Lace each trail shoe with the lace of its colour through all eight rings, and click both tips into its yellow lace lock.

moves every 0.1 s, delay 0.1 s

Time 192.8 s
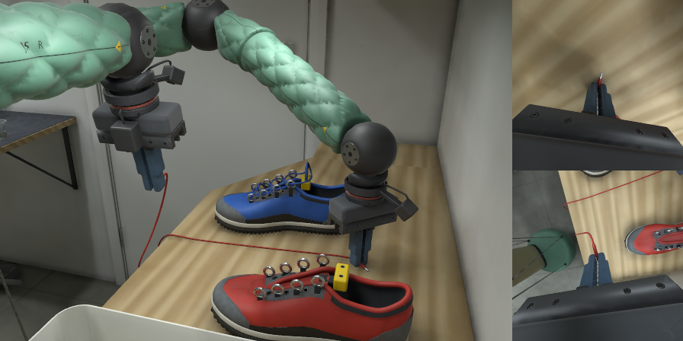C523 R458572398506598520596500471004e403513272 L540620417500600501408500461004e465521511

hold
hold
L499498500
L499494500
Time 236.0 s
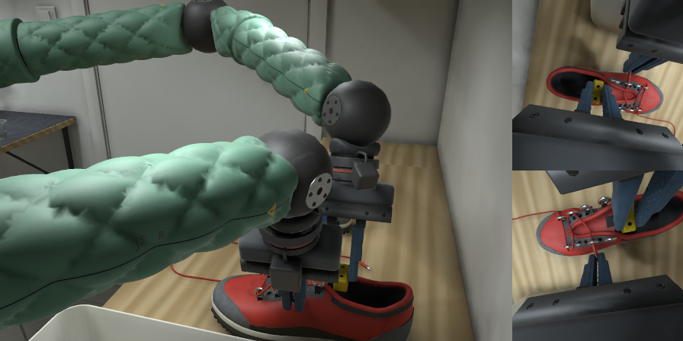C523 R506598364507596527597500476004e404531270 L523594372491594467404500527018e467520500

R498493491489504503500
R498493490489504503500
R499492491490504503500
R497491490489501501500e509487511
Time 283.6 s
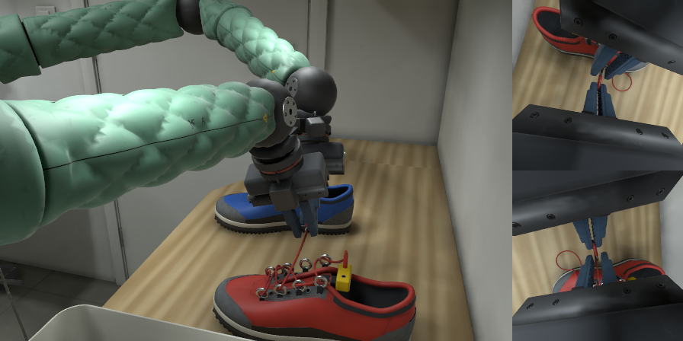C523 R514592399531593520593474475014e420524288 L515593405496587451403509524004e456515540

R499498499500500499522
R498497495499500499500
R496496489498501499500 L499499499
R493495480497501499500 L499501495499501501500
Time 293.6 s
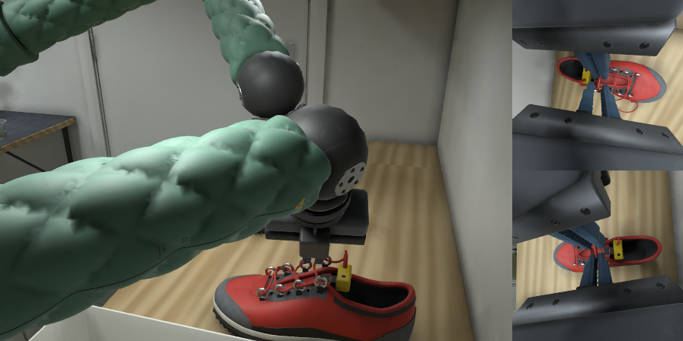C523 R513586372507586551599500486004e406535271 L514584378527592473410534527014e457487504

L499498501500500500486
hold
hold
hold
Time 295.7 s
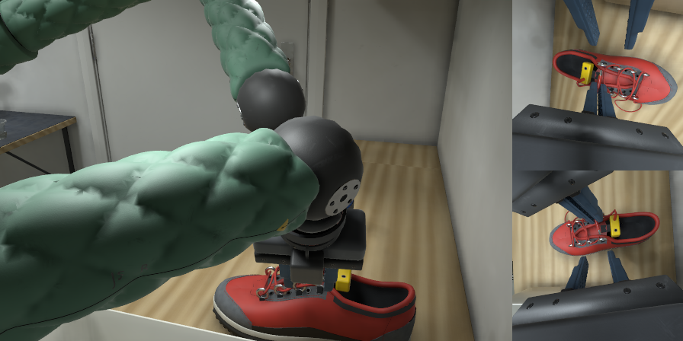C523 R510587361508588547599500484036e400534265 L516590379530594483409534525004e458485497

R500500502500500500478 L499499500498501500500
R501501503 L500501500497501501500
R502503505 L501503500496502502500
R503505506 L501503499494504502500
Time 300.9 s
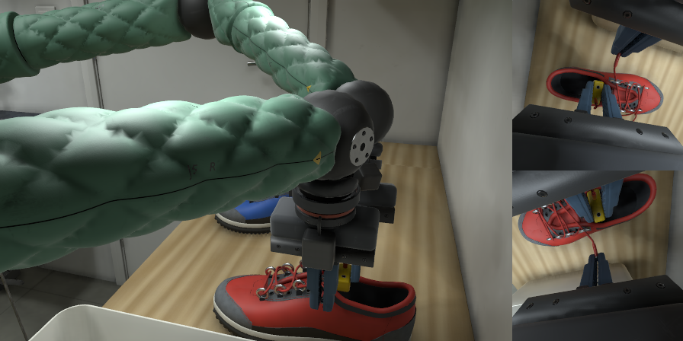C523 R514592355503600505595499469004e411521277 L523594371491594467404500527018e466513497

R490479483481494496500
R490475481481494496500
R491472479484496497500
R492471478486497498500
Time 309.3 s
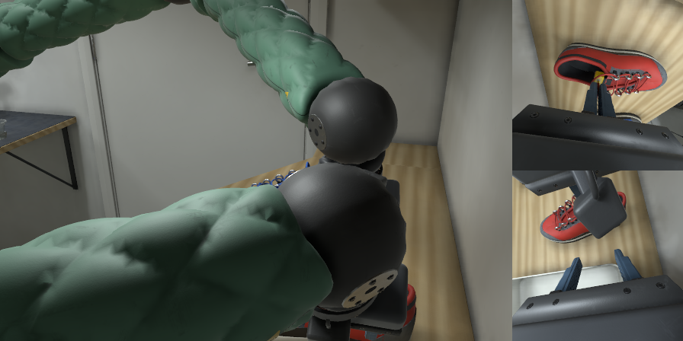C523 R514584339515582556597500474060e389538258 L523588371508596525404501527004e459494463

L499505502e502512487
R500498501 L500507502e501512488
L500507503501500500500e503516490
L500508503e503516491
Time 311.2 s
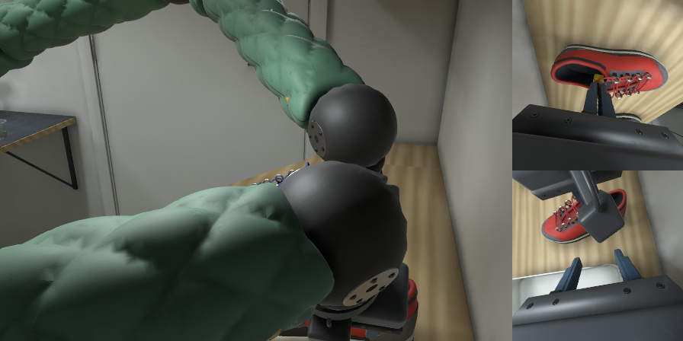C523 R514584339515582556597500474060e390537258 L523590371508596526404501526004e458494462

hold
hold
hold
L498497500
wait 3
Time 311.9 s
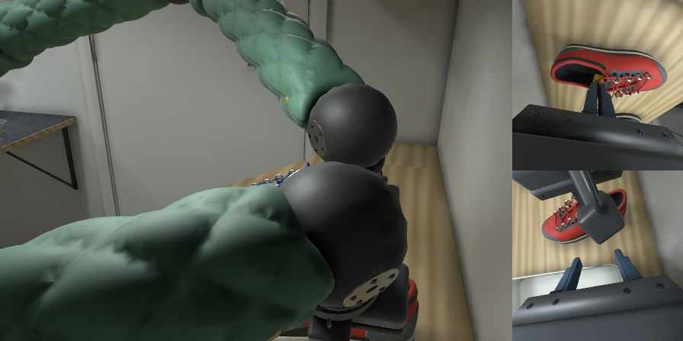C523 R515584339515582556597500474060e390537258 L523589371508596526404500527004e458494462

hold
L499499501
L499500501
L499501501
L499501502
L498500502500500500512
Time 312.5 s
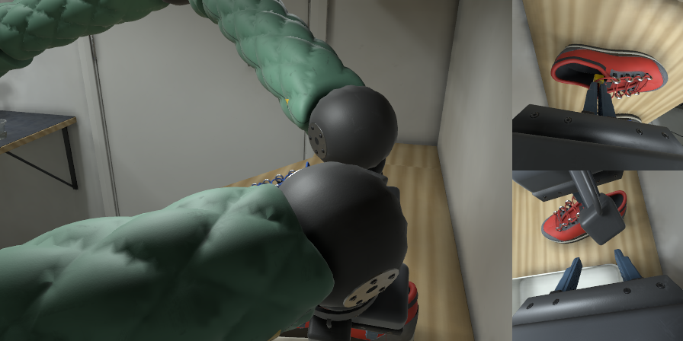C523 R515584339515582556597500474060e390537258 L523590371508596526404501527004e458494462

hold
hold
L499499501
R498497501 L500498501500500500520
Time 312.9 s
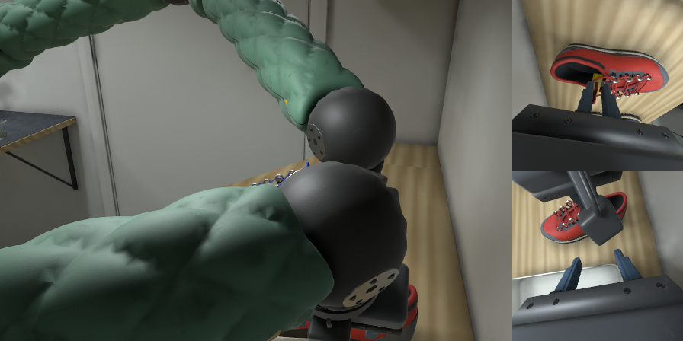C523 R514584339515582556597500474060e390538258 L523590371508596526404501527016e458494462

R495492502499500500500 L499495501
R490485503498501500500 L499490501498500500500
R482476506498501500500 L498484502493500502500
R474473509497500501520 L498480503487500504500
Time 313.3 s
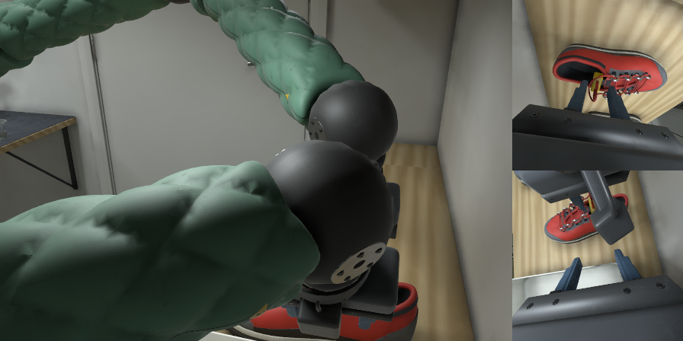C523 R512580339515583554596500473060e388536257 L523588371507597524404501527036e458494462

R469478514496500501500e493487496 L498479503480500505500
R464485519496501501500e490489494 L496480505474500506500
R461491520497501501500e490495494 L486485514476500506500
R461494521497500501500e491496495 L476490523483500505540
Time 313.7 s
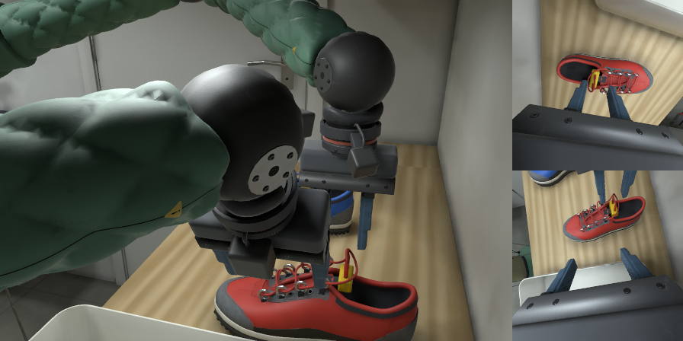C523 R498572346515586549596500472080e382530253 L522580373499600494404501527036e461494482

R459496521497500501500e491498495 L465496531489500503540
R459495521497500501500e494497497 L459498537494501502540
R459495521497500502500e494495497 L458499540496501502527
R459496521497500502500 L458498543496501502500e489500549
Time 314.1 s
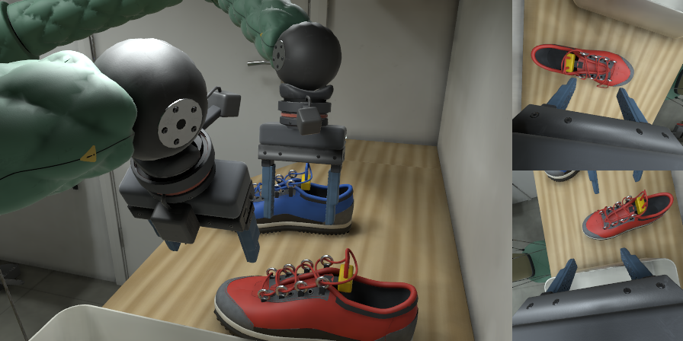C523 R480570355514588545596499471080e376527250 L507579386495598479404501527076e460493508

R461496522497500501500 L460495545496501502500
R464495520497501501500 L462491546496501502500
R471497515 L463491547497501502500
R481498510498500501500 L463490547497501502500e479503551
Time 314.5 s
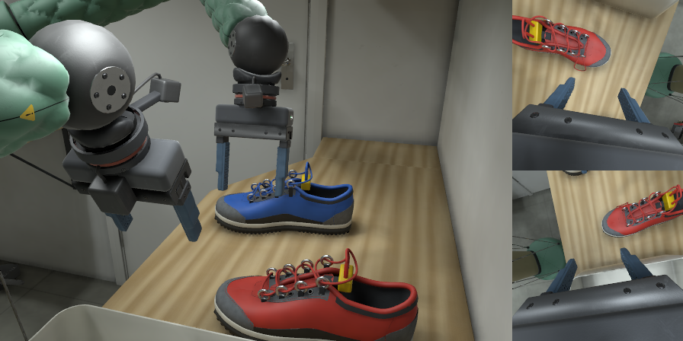C523 R464569364513590541595500470080e372524248 L490576406493596473404501528080e453491533

R491498505 L464489546496501502500e477504549
L466491543497500502500
L473493534498500501500
L481495524498501501500
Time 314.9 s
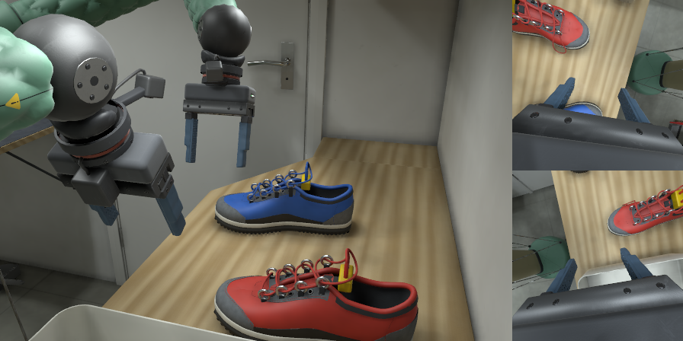C523 R461569365513591540595500470080e371524248 L476572424491594468404501529080e442491556

L490497512
hold
hold
hold
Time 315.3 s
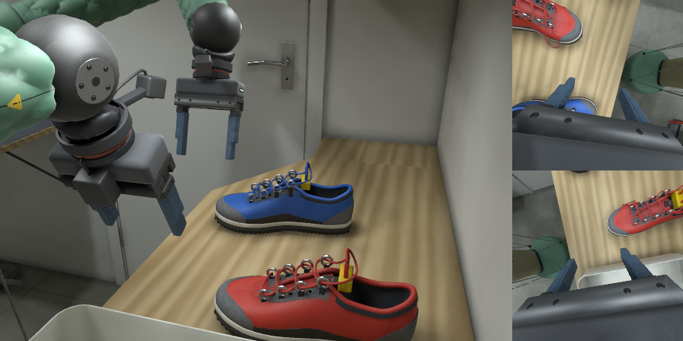C523 R461569365512591540596500470080e372524248 L473572429490594467404500530080e437493564

hold
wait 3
R499499500
L499499501
hold
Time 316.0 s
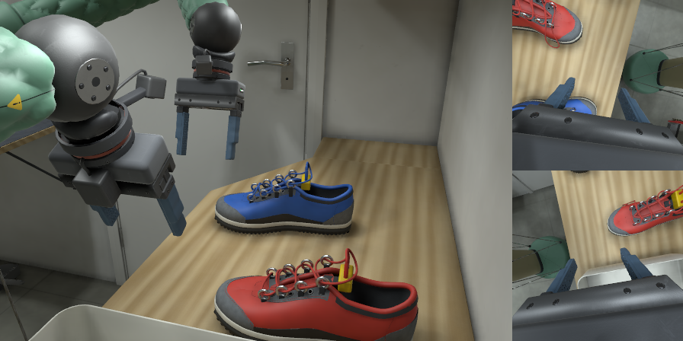C523 R461569365513591540596500470080e371524248 L473572429490594467404500530080e437493564

hold
hold
hold
hold
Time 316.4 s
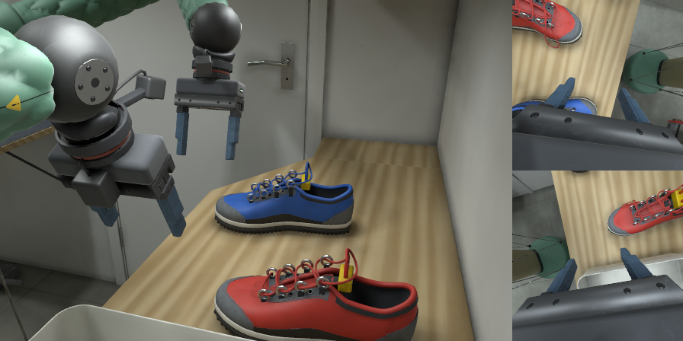C523 R461569365513591540596500470080e371524248 L472572429490594467404500530080e437493564

hold
hold
hold
hold
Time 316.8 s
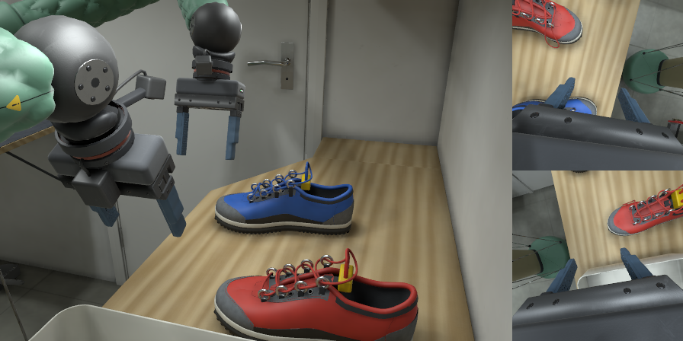C523 R461569365513591540596500470080e371524248 L473572429490594467404500530080e437493564

done
